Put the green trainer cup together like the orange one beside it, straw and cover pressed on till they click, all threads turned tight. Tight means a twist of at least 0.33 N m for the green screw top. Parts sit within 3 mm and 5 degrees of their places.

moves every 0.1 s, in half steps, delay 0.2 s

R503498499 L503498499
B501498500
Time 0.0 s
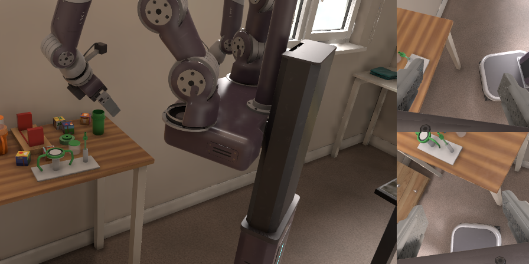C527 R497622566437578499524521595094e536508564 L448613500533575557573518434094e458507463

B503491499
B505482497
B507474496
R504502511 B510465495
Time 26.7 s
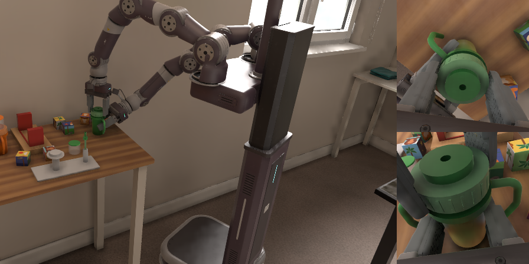C527 R413693618428541444438501579048e504621654 L416679621501600499407501538058e450563607

L503504504500612500500
L505504503500612500500
L504504502502604501500
L504504502500566500500
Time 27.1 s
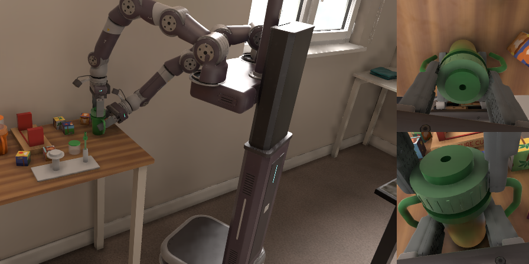C527 R413693618428541444438500579048e504621654 L416679621500600499465501594058e450563607

L504502502500526500500
hold
hold
L504502502500500500510
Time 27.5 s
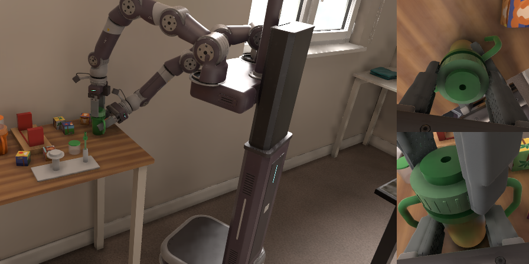C527 R413693618428541444438500579048e504621654 L416679621500600500514500599058e450563607

hold
L504502502
hold
L504496500502494501500
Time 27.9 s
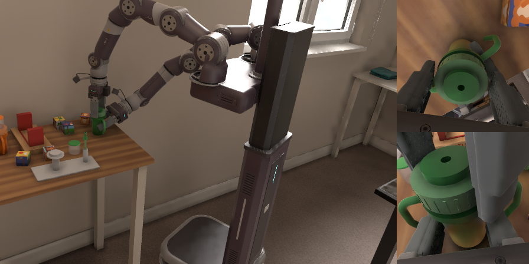C527 R413693617428541443438500578048e504621654 L416680621501600500514500599068e450563607

L503496499502454501500
L502498501500412500500
L502498501500394500500
L504498502500390500500
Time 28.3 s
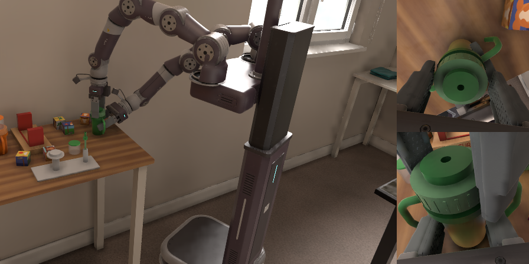C527 R413693617428541443438500578048e504621654 L416680621500600500500500600068e450563607

L504496500500390500500
L502496501500392500500
L502498501500390500500
L502498501500390500500
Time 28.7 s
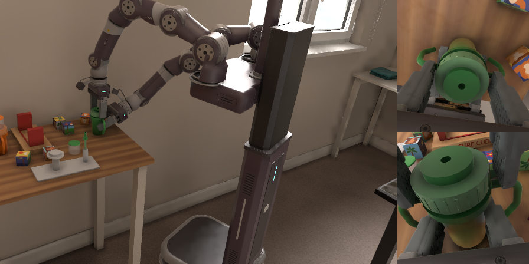C527 R413693617428541443438500578048e504621654 L416680621500600500427500569068e450563607

L503496499500390500500
L503496499500390500500
L504498500500390500500
L504498502500390500500
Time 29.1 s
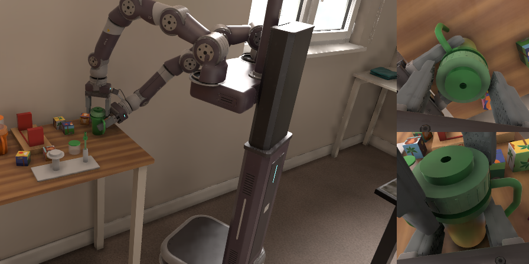C527 R413693617428541443438500578048e504621654 L416680621500600500400500493068e450563607

L502498501500390500500
L502498501500390500500
L502498501500390500500
L502496501500390500500
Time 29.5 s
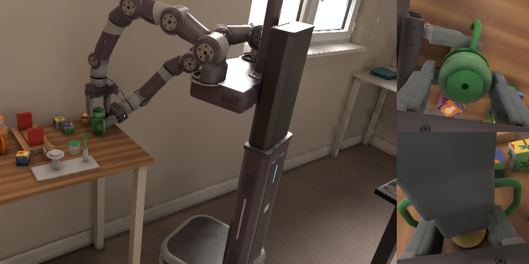C527 R413693617428541443438500578048e504621654 L416680621500600500437500422068e451563607

L504496500500390500500
L504498500500390500500
L503498499501390503500
L502498501501390503500
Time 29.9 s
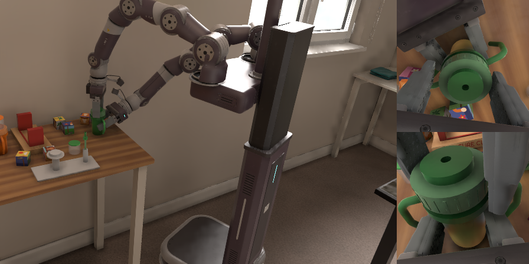C527 R413693617428541443438500578048e504621654 L416680621501600500515500401068e451563607

L504498502500390500500
L502496501500390500500
L502496501500392500500
L502496501502390501500
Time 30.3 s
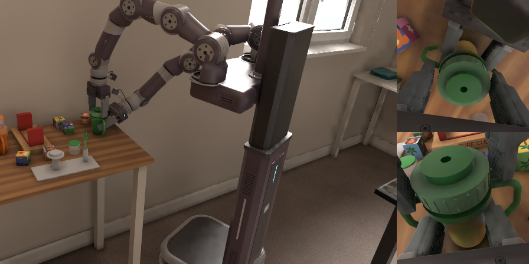C527 R413693617428541443438500578048e504621654 L416680621500600500583500445068e451563607

L503498499502390501500
L503498499500388500500
L504498502500390500500
L504498502499398502500
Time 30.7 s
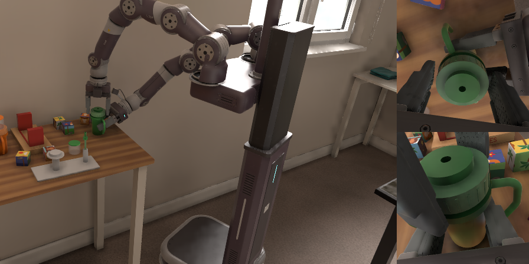C527 R413693617428541443438500578048e504621654 L416680621500600500597500524068e451563606

L502496501499436502500
L503496499500476500500
hold
L502498501500502500485
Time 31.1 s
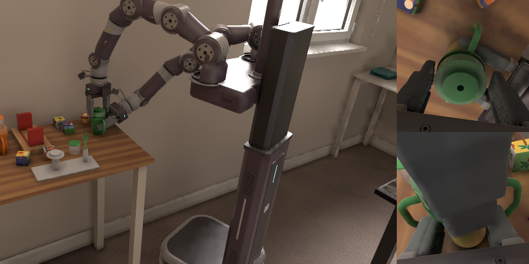C527 R413693617428541443438500578048e504621654 L416680621500600500560500580068e451563607

hold
hold
hold
L504498500500508500500
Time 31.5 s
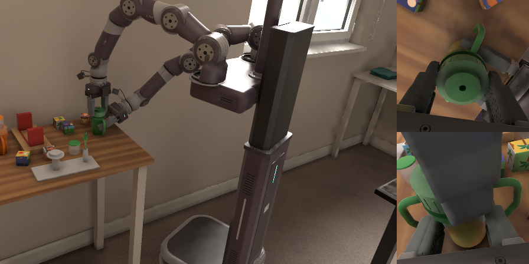C527 R413693618428541443438500579048e504621654 L416680621500600500559500581058e451563606

L504498500500546500494
L504498500500588500500
L504498502500606500500
L504498502500610500500
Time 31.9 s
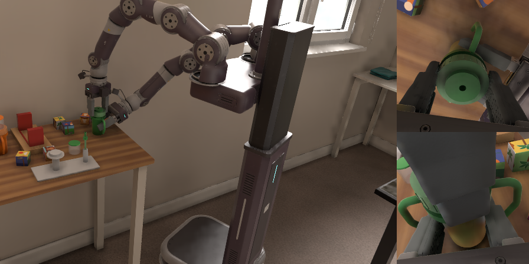C527 R413693617428541443438500579048e504621654 L416680621500600500570500571058e451563606

L504498502500610500500
L504500502500610500500
L502500501500610500500
L502498501500610500500
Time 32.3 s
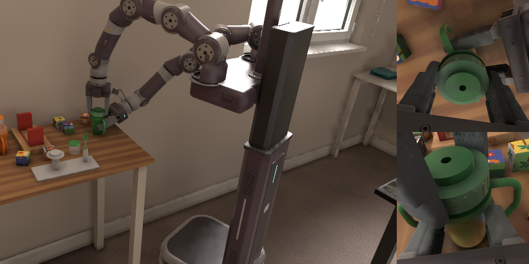C527 R413693617428541443438500578048e504621654 L416680621500600500600500498058e451563606

L502498501500612500500
L502498501500612500500
L502498501500610500500
L501498503502612501500
